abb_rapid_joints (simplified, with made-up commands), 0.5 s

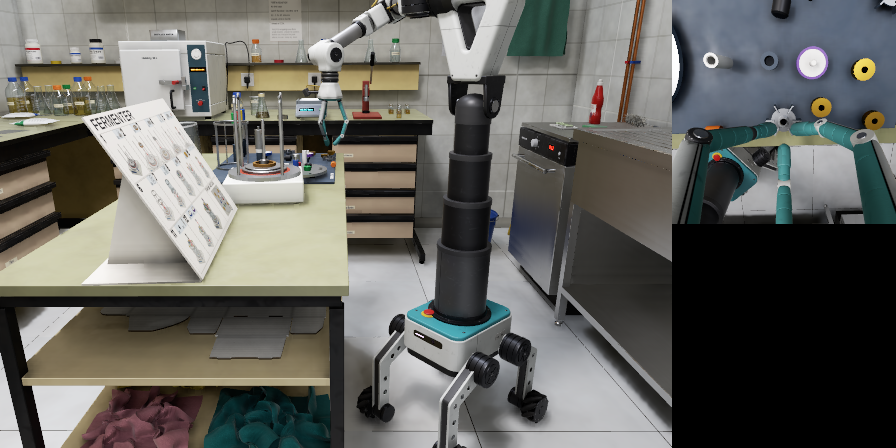R joints 84 129 -115 123 -104 62 -22, 118 -510 895, 1 0 -100, -95 -32 -1, 19, tips 0 -16 199, 13 8 199, -14 8 200. Torso joints 455. Base. Camera 1223 869 1157, -60 -74 -30, -77 63 0
MoveAbsJ [83.5,128.9,-114.6,123.2,-104.1,62.5,-21.6], v10, fine, tool0;
g_MoveTo 19.1;
Set_thumb [0.0,-16.2,199.5];
Set_index [13.3,7.6,199.1];
Set_middle [-14.0,8.3,199.6];
Set_torso [455.5];
Set_base [0.0,0.0,0.0];

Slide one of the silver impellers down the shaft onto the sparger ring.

MoveAbsJ [85.6,125.2,-121.5,119.7,-107.3,58.0,-19.6], v60, fine, tool0;
Set_thumb [0.0,-16.0,200.2];
Set_index [13.6,7.7,199.2];
Set_middle [-13.6,7.6,200.0];
Set_torso [457.6];
